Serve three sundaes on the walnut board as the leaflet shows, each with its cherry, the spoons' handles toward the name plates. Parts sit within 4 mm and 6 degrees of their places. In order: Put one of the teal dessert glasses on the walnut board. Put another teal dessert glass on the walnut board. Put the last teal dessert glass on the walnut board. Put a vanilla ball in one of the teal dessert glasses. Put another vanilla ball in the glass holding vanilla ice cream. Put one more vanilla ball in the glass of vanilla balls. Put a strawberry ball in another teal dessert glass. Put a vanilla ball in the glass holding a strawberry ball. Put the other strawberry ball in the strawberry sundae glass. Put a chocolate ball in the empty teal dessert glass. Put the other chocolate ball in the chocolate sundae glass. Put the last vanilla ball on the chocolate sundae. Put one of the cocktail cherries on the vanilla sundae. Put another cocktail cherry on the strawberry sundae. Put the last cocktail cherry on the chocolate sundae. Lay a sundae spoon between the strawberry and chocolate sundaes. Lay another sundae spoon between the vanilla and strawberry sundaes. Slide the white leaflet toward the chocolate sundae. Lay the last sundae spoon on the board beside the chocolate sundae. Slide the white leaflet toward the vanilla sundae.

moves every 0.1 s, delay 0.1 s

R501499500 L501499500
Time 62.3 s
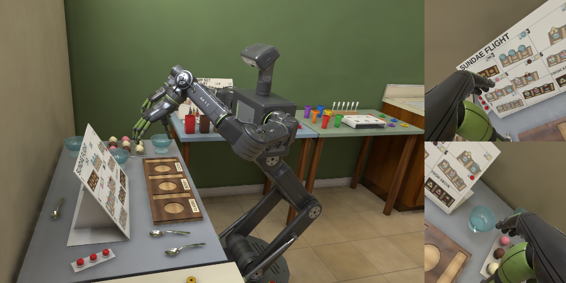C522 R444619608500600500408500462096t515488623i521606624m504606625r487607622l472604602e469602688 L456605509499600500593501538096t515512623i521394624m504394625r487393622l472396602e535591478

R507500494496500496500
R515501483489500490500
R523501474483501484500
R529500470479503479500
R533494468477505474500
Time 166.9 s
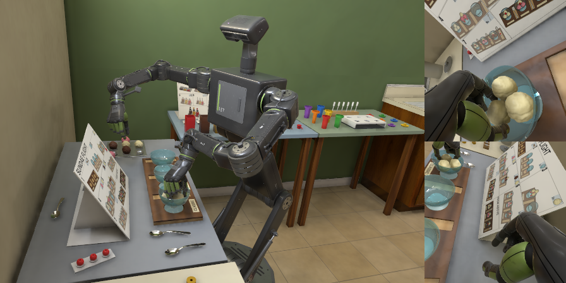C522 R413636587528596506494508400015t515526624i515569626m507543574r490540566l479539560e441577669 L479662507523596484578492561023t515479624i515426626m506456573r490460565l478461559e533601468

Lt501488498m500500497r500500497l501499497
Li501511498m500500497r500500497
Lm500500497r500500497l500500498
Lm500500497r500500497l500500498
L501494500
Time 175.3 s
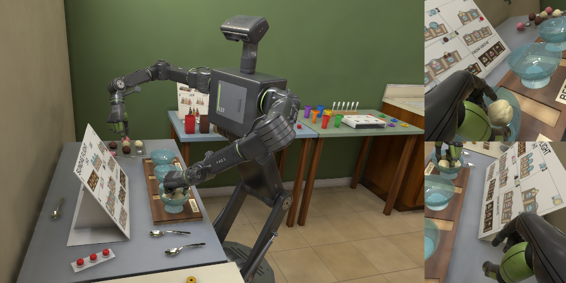C522 R413636587528596506494508400015t515526624i515569626m507543574r490540566l479539560e441577669 L476662516494593537593518469030t515484625i515422625m506456574r490460566l479461560e549574456

Lt500495500i500505500
Lt500499500i500501500
Lt500495499i500505499r500500499l500500499
Lt500491498i501510498m500500497r500500497l500500497
Lt500488498i501512498l501500497
Lt501489498m500500497r500500497
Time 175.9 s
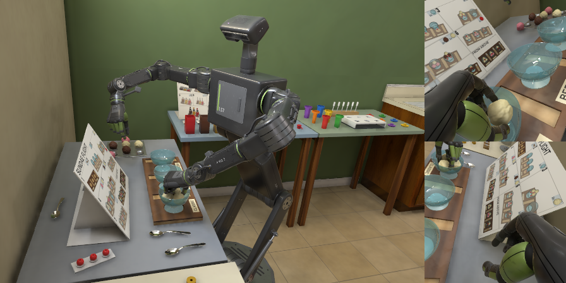C522 R413636587528596506494508400015t515526624i515569626m507543574r490540566l479539560e441577669 L476662516494593537593518469024t515480625i515426625m506456574r490460565l479461559e549574456

Lt501488498i501512498m500500497r500500497l501499497
Lm500500497
Lm500500497r500500497l500500498
Lm500500497r500500497l500500498
hold
L502499500i502511498m500500497r500499498l500499498
L502498500
L503498500
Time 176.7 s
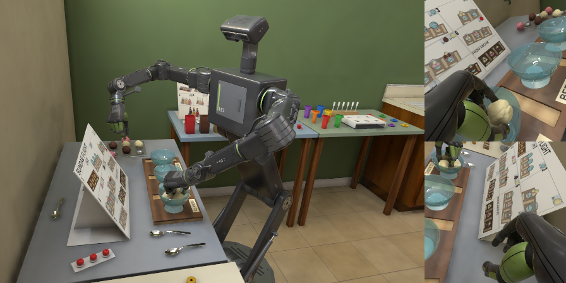C522 R413636587528596506494508400015t515526624i515569626m507543574r490540566l479539560e441577669 L476662516494593537593518469023t515480624i515427625m506456566r490460558l479460553e549574456

L504498499m500499498r499499499l500499499
L504499499
L503500500
Lr500498499
hold
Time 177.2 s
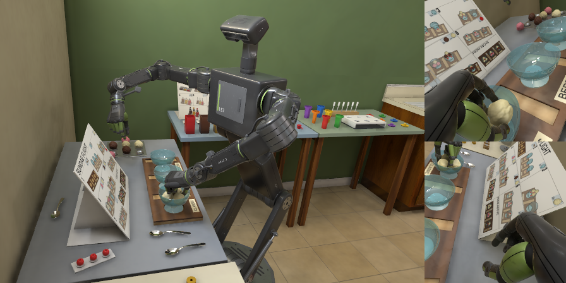C522 R413636587528596506494508400015t515526624i515569626m507543574r490540566l479539560e441577669 L477661515494593537593518469024t515480624i515427625m506455563r490459557l478459551e550574456

hold
Lt500494499i500506499
Lt501500500i500501500r500501500
Lt500502500i500498500
Lt500503500i500497500
hold
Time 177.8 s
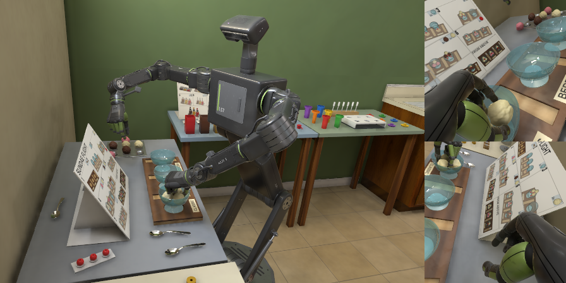C522 R413636587528596506494508400015t515526624i515569626m507543574r490540566l479539560e441577669 L477661515494593537593518469027t515482625i515426625m506455563r490458556l478459551e550574456

hold
L502495500i500499500m500501505r500502503l501502502
L502486500m500502507r500501506l500502505
L499477502498503500500m500502508r500501506l500501504
L494469505494507500500m500500506r500500503l500500503
L488473508489512500500m500499504r500500502
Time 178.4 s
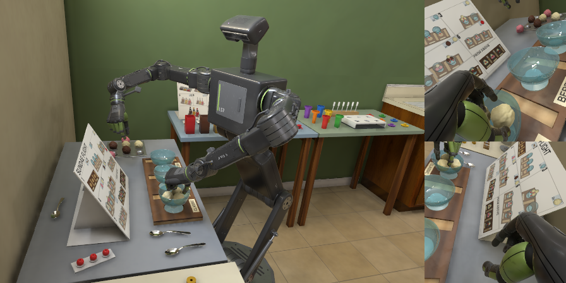C522 R413636586528596506494508401015t515526624i515569626m507543574r490540566l479539560e441577669 L477656516495593536593518467028t515484624i515424625m506457569r490460561l478461555e548567457

L484484510485517501500m500499503r500500502l500500502e455450536
L482493510484520503500e460470534
L483497509484520504500r500500502l500500502e468480530
L487499503484520505500r500500502e476487524
L492499496485521507500l501500501e487491515
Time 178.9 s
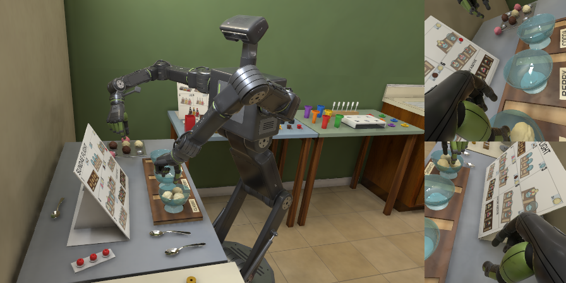C522 R412636587528596506494508400015t515526624i515569626m507543574r490540566l479539560e441576669 L469649520499599512577508437029t515484624i515423625m506456574r490460564l478461558e528546473

L498499490486521508500l501500501e496495506
L505499486486521509500e504497499
L510499485487521510500e510499493
L513499485489521511500
L512500487490519510500
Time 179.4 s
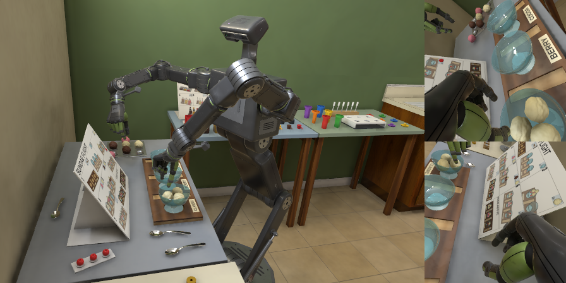C522 R413636587528596506494508400015t515526624i515569626m507543574r490540566l479539560e441577669 L468649513484598488548497412029t515484624i515423625m506456574r490460566l479461559e527543475

L510500488492516508500
L507500492495511505500
L504499497
hold
hold
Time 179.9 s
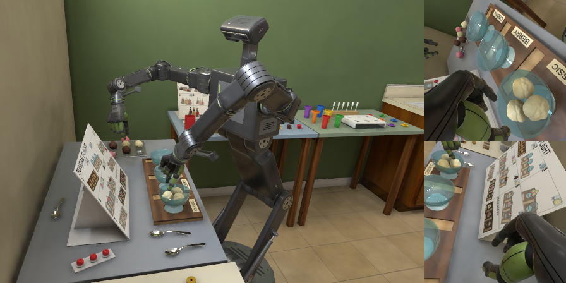C522 R413636587528596506494508400015t515526624i515569626m507543574r490540566l479539560e441577669 L471649508469593482526490404029t515484624i515423625m506456574r490460566l479461559e533544471

hold
L502509500500500501500i500499500
L502519501
L501524501
L500522500
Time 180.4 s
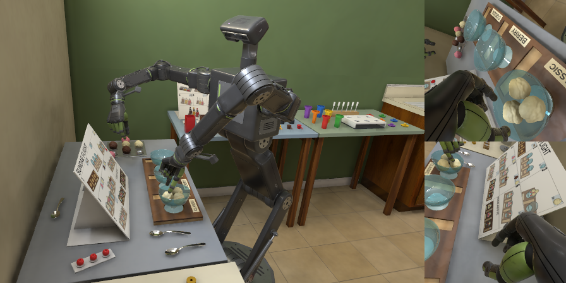C522 R413636587528596506494508400015t515526624i515569626m507543574r490540566l479539560e441577669 L471653509468593482526490404029t515484624i515423625m506456574r490460566l479461559e532547470

L501517500500499500500
L502511500
L502505501
L502501500
hold
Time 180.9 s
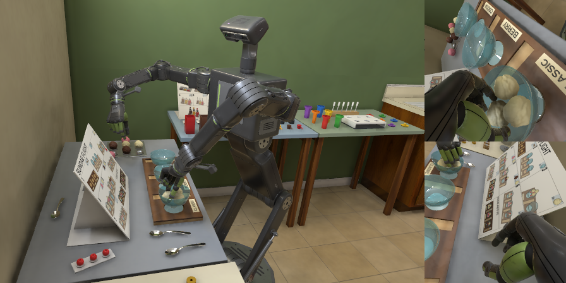C522 R413636587528596506494508400015t515526624i515569626m507543574r490540566l479539560e441577669 L471662509469593482527490404029t515484624i515423625m506456574r490460566l479461559e529555468

hold
L501499500
Lt500495500i500505500
hold
Lt500495500i500505500
Lt500499500i500502500
Lt500494499i500506499m500500499r500500499l500500499
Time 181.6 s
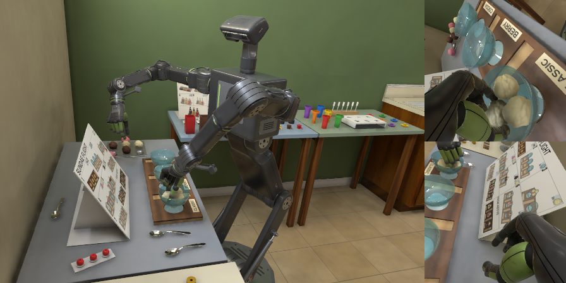C522 R413636587528596506494508400015t515526624i515569626m507543574r490540566l479539560e441577669 L471662509469593482527490404025t515481625i515426626m506456574r490460566l479461559e529555468

Lt501490498i501510498m500500497r500500497l500500497
Lt501488498i502512498
Lt501488498i502512498m500500497r500500497l501500497
Lm500500497r500500497l501499498
Lm500500497l501499498
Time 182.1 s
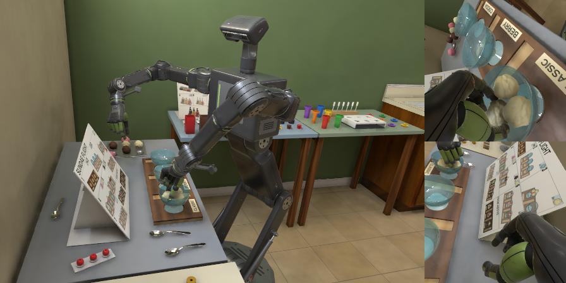C522 R413636587528596506494508400015t515526624i515569626m507543574r490540566l479539560e441577669 L471662509469593482527490404023t515480624i516427625m506456571r490460562l479460556e529555468

Lm500500497r500500497l500500498
hold
L501498500m500500497r500499497l500500498
hold
L501498500m500500497l500499498
L501498501r499499498
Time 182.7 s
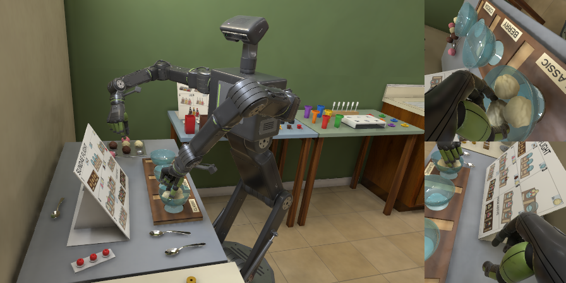C522 R413636587528596506494508400015t515526624i515569626m507543574r490540566l479539560e441577669 L471662509469593482527490404023t515480624i516427625m506456566r490459558l479460552e529554468

L500499501
Lm500499498r500499499l500499499
L501500500
hold
hold
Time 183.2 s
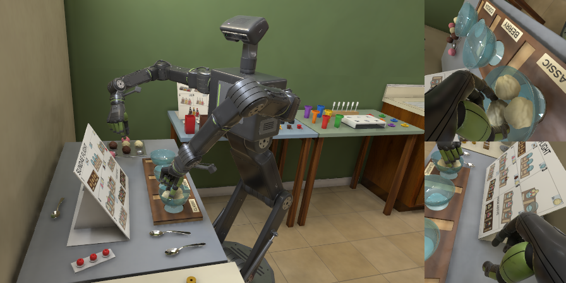C522 R413636587528596506494508400015t515526624i515569626m507543574r490540566l479539560e441577669 L470662509469593482527490404024t515480624i516427625m506455563r490458556l478458551e529554468

hold
Lt500494499i500506499
Lt500501500i500501500
Lt500502500i500498500
Lt500503500i500497500
hold
Lm500500501
Lm500501505r500502503l500501501
Lm500502507r500502506l500502505
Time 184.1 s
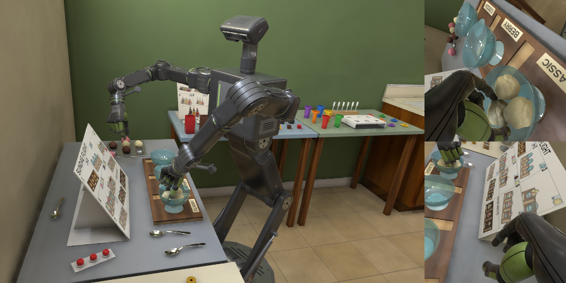C522 R413636587528596506494508400015t515526624i515569626m507543574r490540566l479539560e441577669 L470662509469593482527490404029t515483624i516424625m506455562r490458556l478458551e529555468

Lm500502508r500501505l500502504
Lm500500506r500500503l501501506
Lm500499504r500500502
R497503504501503500500t500488500i500512500 L502495500m500499503r500500502l501500504
R490510511502509500500t500486500i500515500 L502487500r500500502l500500502
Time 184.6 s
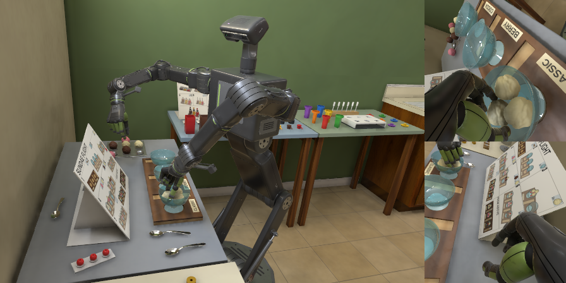C522 R413636587528596506494508400015t515526624i515569626m507543574r490540566l479539560e441577669 L470662509469593482527490404028t515483624i516423625m506457572r490460562l479461557e529555468

R482517519504515500500 L504476497r500500502
R475523525505519499500i500505500 L509467493501500500500r500500502e519474498
R472526528505521498500i500501500 L519466484502500498500e534479489
R471527529505523498500 L533472473502499496500e550490480
R472527528506523498500i500499499 L543479464503499495500e561500476
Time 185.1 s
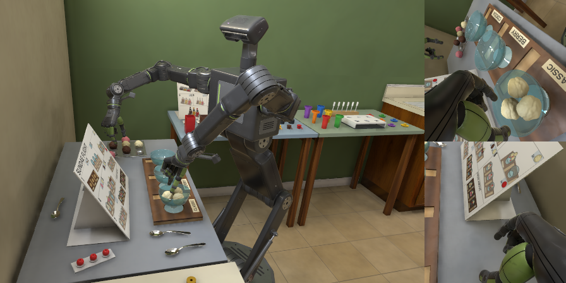C522 R402647597531595504468515407036t515512624i515584626m507543574r490540566l479539560e443577670 L474649506469594483527491404029t515483624i516423625m506456574r490460565l479461559e538545467

R472526527506522498500 L547483462503500494500e565506478
R475523525504519498500 L547484462503500494500e565510484
R480519521503516498500i500499500 L546484462503499494500e567516489
R487512514502511499500 L546483463503500494500e566524494
R495504506 L546484462503500494500e563532498
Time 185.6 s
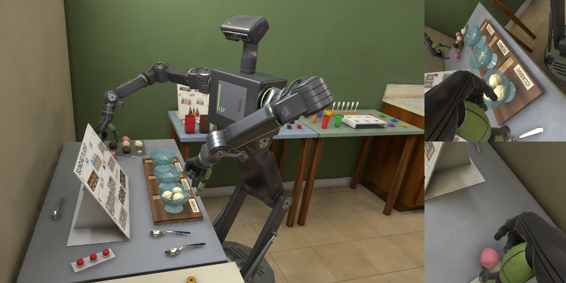C522 R387660610537593500437525427036t515512624i515582625m507543574r490540566l479539560e441579668 L498640486478597488527494404029t515483624i516423625m506456574r490460566l479461559e573549457

L547484462503500494500e556534503
L547485461503500493500e549532507
R501499499 L546485461503500493500e540531509
L546484461503500493500e530526509
L546484462503500493500
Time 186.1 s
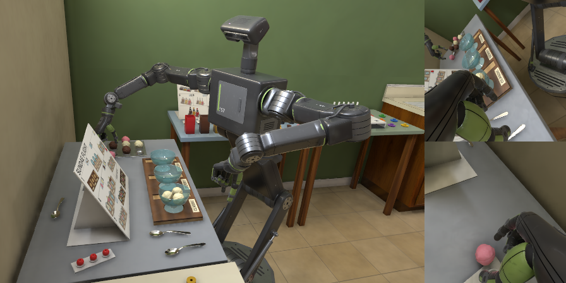C522 R386662611537593499434525429036t515512624i515581625m507543574r490540566l479539560e440579668 L523631467488599493527496404029t515483624i516423625m506456574r490460566l479461559e603566460

L545484463503500494500
L541485467503500495500
L533488474502500495500
L521492483
L510496492501500498500
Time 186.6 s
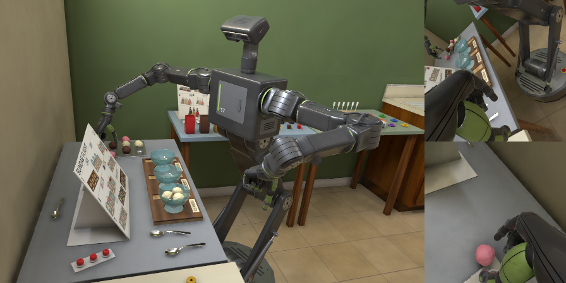C522 R386662611537593499434525429036t515512624i515581625m507543574r490540566l479539560e440579667 L546624449498600498528499404029t515483624i516423625m506456574r490460566l479461559e612571464

hold
hold
L500499501
hold
hold
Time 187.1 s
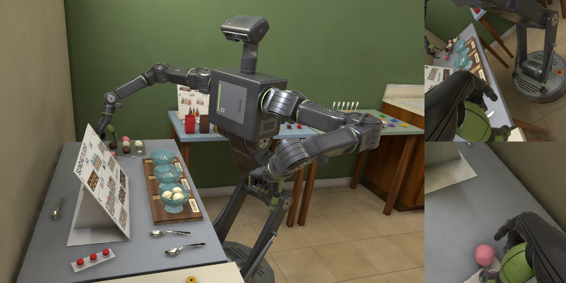C522 R386662611537593499434525429036t515512624i515581625m507543574r490540566l479539560e440579667 L548623447500600499528499404029t515483624i516423625m506456574r490460566l479461559e612571464

hold
L500499500
hold
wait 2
R501509499
R501519498501500500500
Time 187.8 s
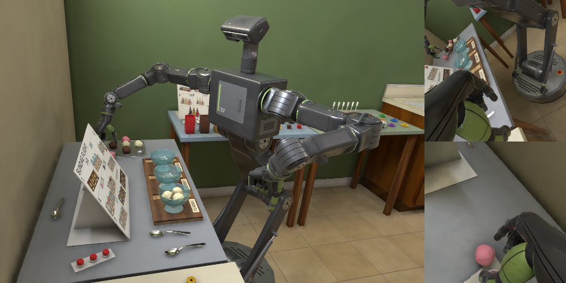C522 R386662611537593499434525429036t515512624i515581625m507543574r490540566l479539560e440579667 L548623447500600499528499404029t515483624i516423625m506456574r490460566l479461559e612571464

R501524499
R501522500
R501517501
R501511500
R501505501
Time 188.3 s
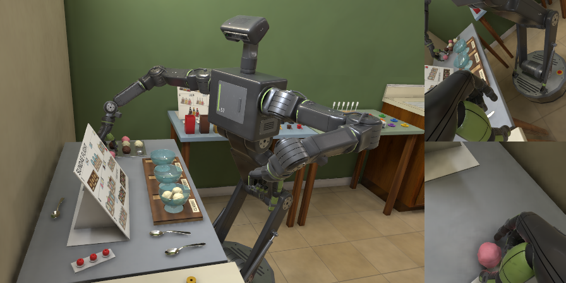C522 R386673610537593500434526429036t515512624i515581625m507543574r490540566l479539560e437583663 L548623447500600499528499404029t515483624i516423625m506456574r490460566l479461559e612571464

hold
hold
hold
Rt500505500i500495500
hold
Rt500505500i500495500
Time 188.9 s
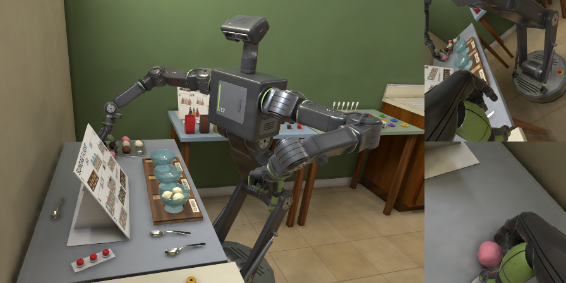C522 R386674610537593500434526430032t515514624i515579625m507543574r490540566l479539560e437583663 L548623447500600499528499404029t515483624i516423625m506456574r490460566l479461559e612571464

Rt500504500i500495500
Rt500504500i500495500
Ri500495500
Rt500499500i500499500
Rt500504499i500496499m500500499r500500499l500500499
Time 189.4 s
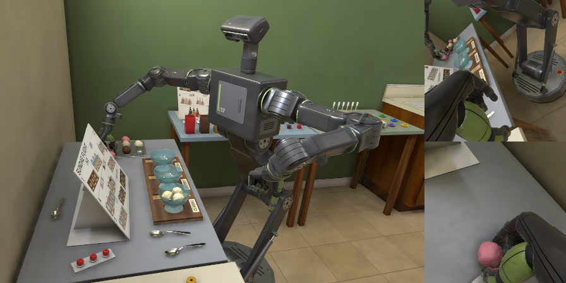C522 R386674610537593500434526430025t515518624i515573625m507543574r490540566l479539560e437583663 L548623447500600499528499404029t515483624i516423625m506456574r490460566l479461559e612571464

Rt500509499i501492499m500500497r500500497l500500497
Rt501512498i502489498l501500497
Rm500500497r500500497
Rt501512498i501488498m500500497r500500497l501501498
Rm500500497l501501498
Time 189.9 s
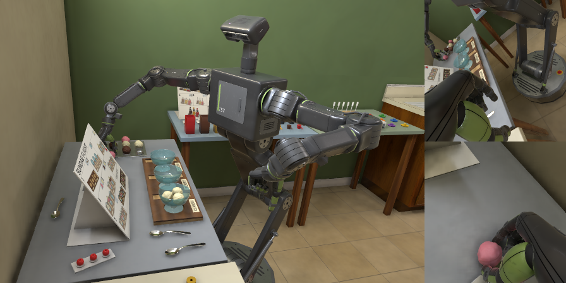C522 R386674610537593500434526430023t515520624i516572625m507544571r490540563l479539557e437583663 L548623447500600499528499404029t515483624i516423625m506456574r490460566l479461559e612571464

Rm500500497r500500497l500500498
Rm500500497r500500497l500500498
R500494500
R500486500m500500497r500501497l500501498
R503473498500498500500
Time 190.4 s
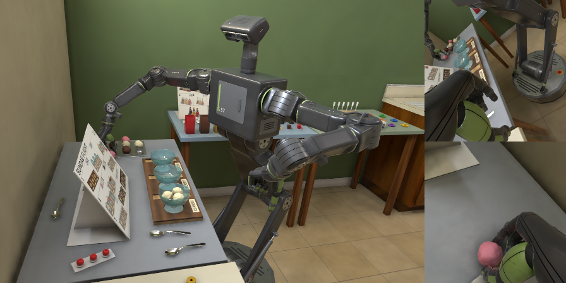C522 R386673610537593500434526430023t515520624i515572625m507544566r490540559l479540553e437583663 L548623447500600499528499404029t515483624i516423625m506456574r490460566l479461559e612571464

R509461495500495500500
R518455488500488500500m500501498r500501499l500501499
R528456480500480500500
R535459475500474500500
R537462473500473499500r499502499
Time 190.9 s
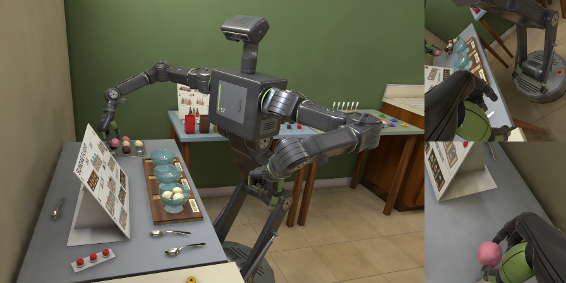C522 R395652604536593508451526417024t515520624i515572625m507545563r490541557l478542551e441578669 L548623447500600499528499404029t515483624i516423625m506456574r490460566l479461559e612571464

R539466471500473499500
R541472470500473499500
R544478470500472499500
R546484469500472499500e487497485 Le500500501
R547490467499473499500
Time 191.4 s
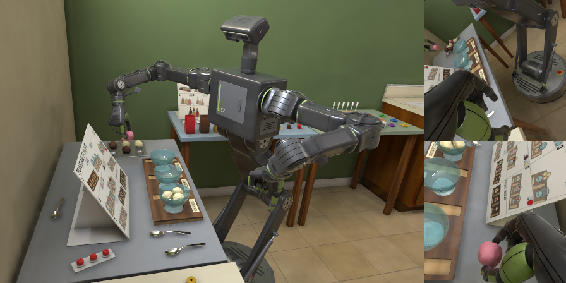C522 R416638590527593525497527404024t515520624i515572625m507545563r490543556l478542551e440577667 L548623447500600499528499404029t515483624i516423625m506456574r490460566l479461559e612571464

R548495466499473499500
R549502467500473499500
R549506468500474499500
R548510468500474499500e478504457
R547513468500474500500e479505452
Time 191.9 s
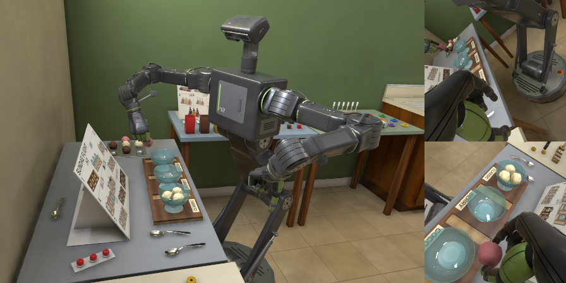C522 R441638573513593535544527414024t515520624i515572625m507545563r490543556l478542551e430578652 L548623447500600499528499404029t515483624i516423625m506456574r490460566l479461559e612571464

R546516469499474500500e482508446
R546519471499474499500
R541519474500476499500
R533516479499481500500
R522510487499488500500
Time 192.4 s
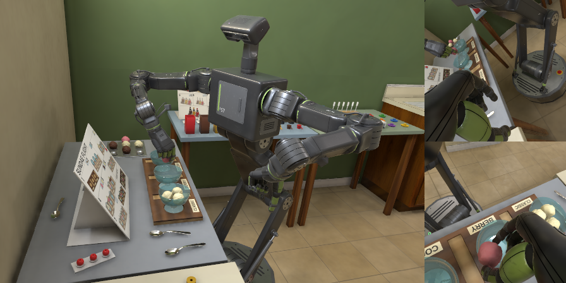C522 R464647558495592538578527444024t515520624i515572625m507545563r490543556l478542551e422583624 L548623447500600499528499404029t515483624i516423625m506456574r490460566l479461559e612571464

R509504496499494500500
hold
hold
hold
hold
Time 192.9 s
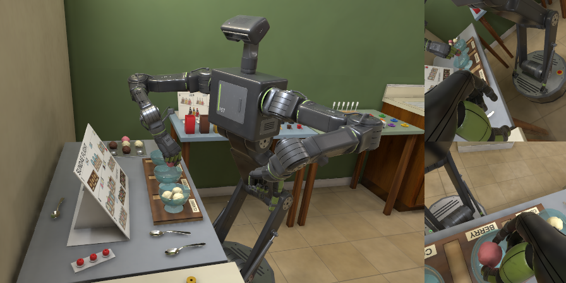C522 R468649555492593536583526450024t515520624i515572625m507545563r490543556l478542551e421586616 L548623447500600499528499404029t515483624i516423625m506456574r490460566l479461559e612571464

hold
hold
R499500502
hold
hold
hold
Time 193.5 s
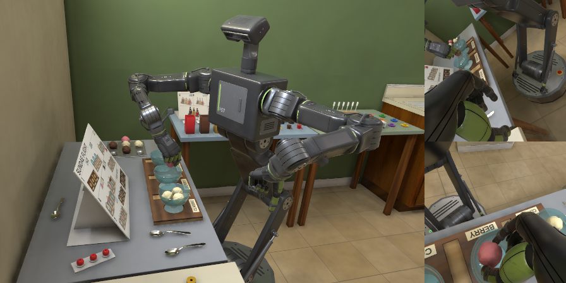C522 R468650555492593536583526450024t515520624i515572625m507545563r490543556l478542551e421586616 L548623447500600499528500404029t515483624i516423625m506456574r490460566l479461559e612571464

R500509501
R500519500
R500523500
R500521500
R500517500
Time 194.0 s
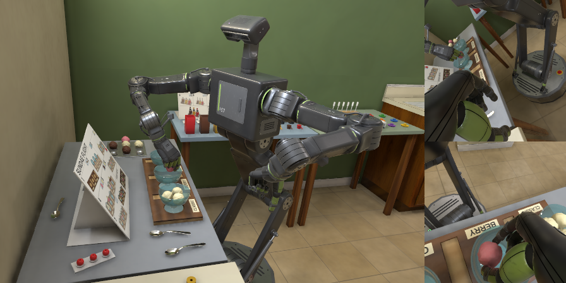C522 R467656555493593537583526450024t515520624i515572625m507545563r490543556l478542551e422589615 L548623447500600499528500404029t515483624i516423625m506456574r490460566l479461559e612571464

R500511501e501504497
R500505501e500500499
R500501501499501500500e500499499
hold
hold
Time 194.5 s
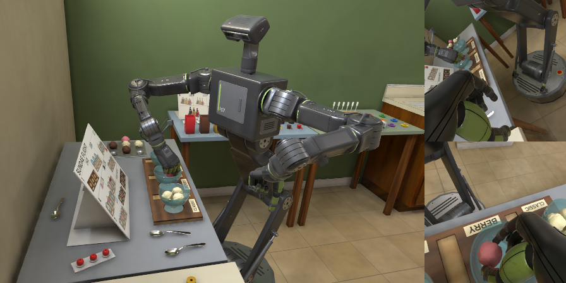C522 R467662554493593536582526450024t515520624i515572625m507545563r490543556l478542551e422591614 L548623447500600499528500404029t515483624i516423625m506456574r490460566l479461559e612571464

Rt500509499i501491498
Rt500503500i500497500
Rt500499500i500501500
Rt500497500i500504500
Rt500497500i500504500
